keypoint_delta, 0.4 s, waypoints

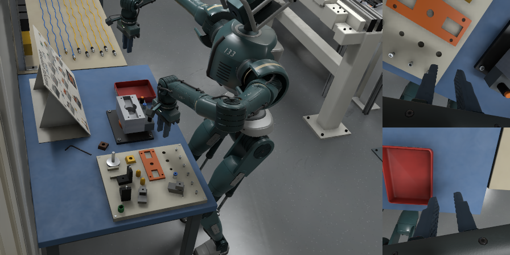R -145 991 1641, -1 100 -1, -60 0 80, 24. L 39 1054 1195, -1 100 1, -61 -1 79, 27. Base. Camera 1155, 9 65 76, 99 -13 0

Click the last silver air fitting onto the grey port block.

R500500500500501500500500500 L556547370495501492510500506 B500500500
